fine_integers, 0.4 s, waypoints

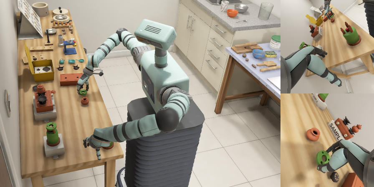R 402 -328 29, 0 0 -100, 90 44 0, 30, tips 13 9 104, 13 67 105, 5 37 57. L 451 251 104, -1 0 -100, -37 93 0, 81, tips 13 10 103, 18 -89 104, 3 -90 105. Base. Camera 616 1223 1164, -29 -75 -59, -95 31 7
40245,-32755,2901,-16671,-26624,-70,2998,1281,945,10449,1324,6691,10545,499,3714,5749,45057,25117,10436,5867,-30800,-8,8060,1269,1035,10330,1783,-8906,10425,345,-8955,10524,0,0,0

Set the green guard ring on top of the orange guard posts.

40823,-25065,7363,-14989,-27608,-41,1521,1363,1782,10357,1382,5842,10445,500,3717,5387,45056,25146,10429,5867,-30801,9,8060,1268,1035,10330,1783,-8906,10425,345,-8955,10524,1,-5,0
